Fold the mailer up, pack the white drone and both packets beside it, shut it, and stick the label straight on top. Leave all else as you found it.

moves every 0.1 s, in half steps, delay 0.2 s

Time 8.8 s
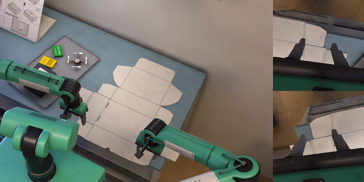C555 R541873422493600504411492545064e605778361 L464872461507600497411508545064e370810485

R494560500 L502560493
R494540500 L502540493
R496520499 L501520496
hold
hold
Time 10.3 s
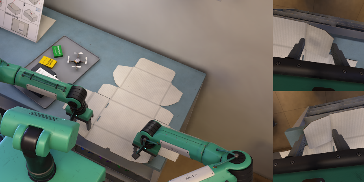C555 R538881426494600503411493544066e603785369 L469880461506600497410506544066e377816485

R525520485 L474520511
R529546484 L472546512e470510489
R509548494 L490548503
R487530506 L513528494
R478512510 L520512488
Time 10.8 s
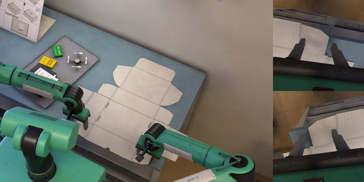C555 R542885423492600503411492544064e605785366 L465885463507600496411508544064e372816484

R481496507 L514498490
R485478504 L512478491
R481460505 L515460488
R472454510 L525454485
R462454514503500503490 L536454480499500496490
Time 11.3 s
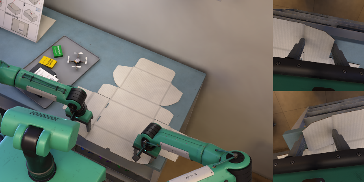C555 R539887425493600503411493544066e603787370 L468886462506600497411507544066e376818484

R453454519505500511500e490480517 L543454476495502489500
R452454521511498518486e495490504 L547456475493502481490
R452462523520498519500e505500488 L548460477496500472500
R452474523528498517494 L547474475501500466494
R452494523533498516500 L545492475507502463500
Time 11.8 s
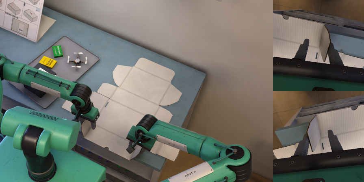C555 R531875429488599506411487544046e602782372 L477874458512599495411513544046e382815486

R454512523535498515500 L544510478508504462500
R460528521535496515500 L540528481511504464500e484540486
R467538517534496511500 L535540484511504466500
R480548510528496505500 L520548490514504474500
R491548505523498500500 L507548496514502482500
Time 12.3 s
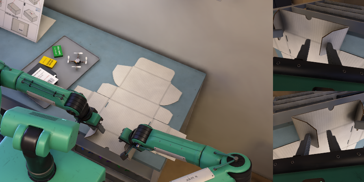C555 R518876436473590535414461533040e603790369 L490875452544590500421539548040e379822484

R498530501516500498500 L499530498512502491500
R501508498511500493500 L496508499512500497500
R512480492509504481500 L487482506520494505500
R525460487509512466500 L475460513532488512500
R538452481511518458500e494480522 L464452518540484516500e533478516
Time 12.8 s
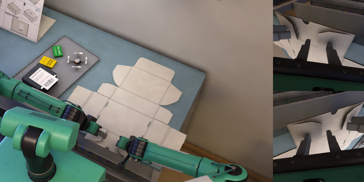C555 R517883437475583549412459525040e604803366 L491882451554584510427541554040e376831480

R547462475510520454490 L452462521543480519490e537482515
R554482469508524452500 L442482524544474523500e544498509
R551500465504528453465 L440500523540472524469e547508504
R533504477502520468500 L460504513526480518500e534508503
Le518506499
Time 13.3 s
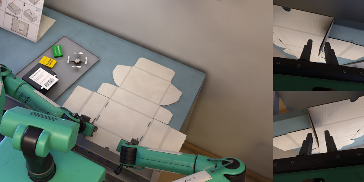C555 R528875431516581556408491539020e603801371 L480874456535581547413509549021e383828482

hold
L496500499
hold
hold
R510496508481500505500 L501496512485500512500
R515490519462500514500 L508490523466500522500
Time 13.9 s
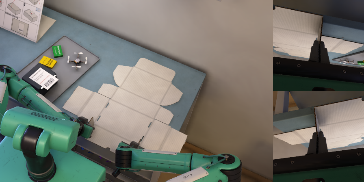C555 R530875429526579556410498544002e600803375 L477875458528579555410501544002e388830482

R519488526453500519500 L510486530457500526500e498458515
R519488526453500519500 L510488530457500526500e506460515
R520490528453500519500 L511490532457500524500
R518492528453500519500 L513492532457500526500
R518494528453498519500 L513496534457502526500
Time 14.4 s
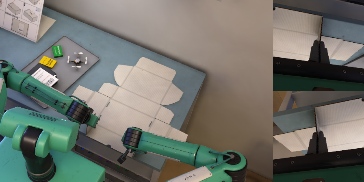C555 R533873434514594532410498544002e602793373 L479872462517593532410501544002e387823485

R518498528453498519500 L513498534457502526500
R519500530453498519500 L513500534455500525500
R519504530454498521500 L513504532457500524500
R519508530456498520500 L513508532459502524500
R518512528461498517500 L515512531462502521500
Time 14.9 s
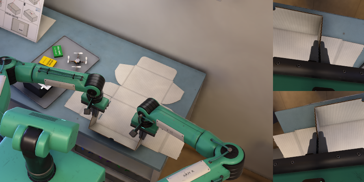C555 R538872442496600493411499545002e599790380 L484871470497600492410501544002e394820486

R519518530476498511500 L515518533477502515500
R519522532 L516524535
R520528534 L514530536
R519532532 L513532534
R518534528 L510536530
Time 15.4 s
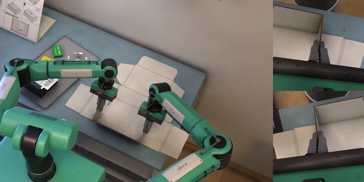C555 R542874450482592465411500546003e592796391 L488873478483592464410500544003e406822486

R515534523506496498527e488508516 L509534525503502497527
R509524512e491504513 L504524514
Re497502505 L500514506
R498496499 Le501490502
R498494499504500499534 L498492499503502497534
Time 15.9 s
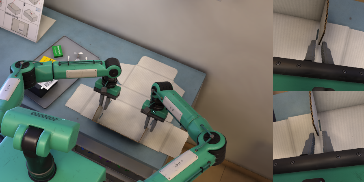C555 R546881456483592465411500545030e589799395 L491880485483592465410500544026e410825485

R504490505512500497500 L500488506511500493500
R511484511523500492500 L502486514520500488500
R526474512532500489500 L492476525526500482500
R540472504534502489500 L478472533530498479500
R561474488531502492500 L453474540528498480500
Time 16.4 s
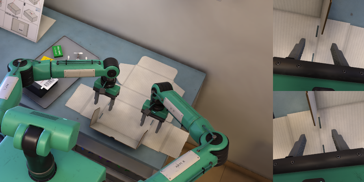C555 R546880457485594471410499544064e591797392 L491879486486594470410501544064e407822486

R576480473525502493500 L431480544520500482500
R590488459518500497500 L411488547513500486500
R598494450514500498500 L401496548508500492500e397486487
R601506445510500499500 L399506546507500494500e402488481
R592516450506500498500 L406514542505500495500e413492478
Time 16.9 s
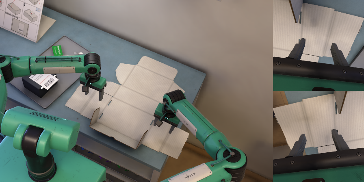C555 R563874454492600498411494544064e602792373 L478873497503600493411506544064e384818486

R558514468504500499500 L439514527
hold
L498500501
R498500501
hold
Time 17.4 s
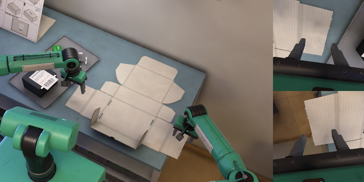C555 R582876444493600504411492544064e608793356 L459875506507600496411508545064e366816482

hold
hold
L501498498
hold
hold
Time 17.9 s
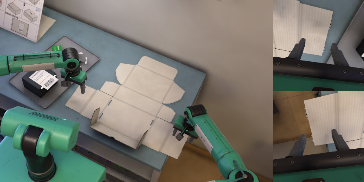C555 R581876444493600504411492544064e607793357 L459875506507600496411508545064e366816482

hold
R495534495500502500500 L501534496
R490564492 L500566494
R490566492 L502568493500502500500
R493542498500502500500 L505542496
R488520503 L511518493
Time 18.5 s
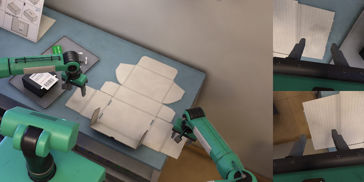C555 R580883443493600503411492545064e607796358 L460882505507600496411508545064e367819481

R483504505 L514504490
R485490506 L514496490499500498500
R494480502 L510486491
R492466502e501482502 L510468491
R486454504e501478502 L512454491
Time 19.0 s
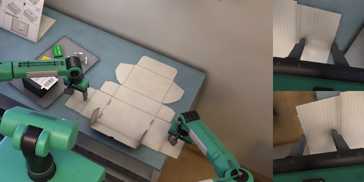C555 R578889444493600503411493545065e606799360 L461887504506600497411506545065e370822481

R479450508e498482509 L518450489
R474454511e496484516 L525454485
R470458512 L530458481
R470462512 L530460481
R485472504 L516470489
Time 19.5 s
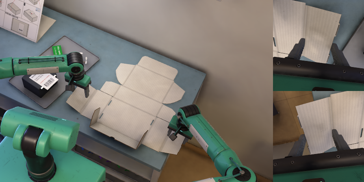C555 R576878445494600503411494546066e606794361 L464878503506600497411506545066e371819483

R507484494 L494484502
R531512483 L468514513e473498493
R542542478 L455544518e468506488
R537566477 L459564517
R524568487 L475566513
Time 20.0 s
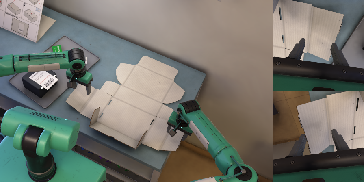C555 R576874446493600503411493545064e607792359 L465873503507600497411507545064e371817483

R501552498 L498552499
R481526507 L516528489
R477506508 L521506486
R481496505 L516494489
R485476506 L514476492
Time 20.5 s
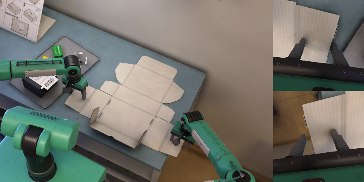C555 R579888444493600503411492545064e607798359 L461887505507600496411508545064e368821481

R479456508 L518456489
R468444513e496474518 L530444481e510494506
R459444517501498502484 L539444477499500498485e531482514
R458450520 L543450476
R459460517501500502470 L541460476499502498468
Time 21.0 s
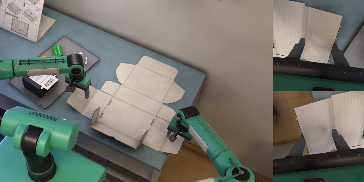C555 R575881446494600503411493546066e606795361 L464880503506600497411507545066e371820482

R467470515 L534470480
R472478512501500502485 L525480485499500498484
R490492501 L505492495
R508502492 L486502504
R512504491 L485502504
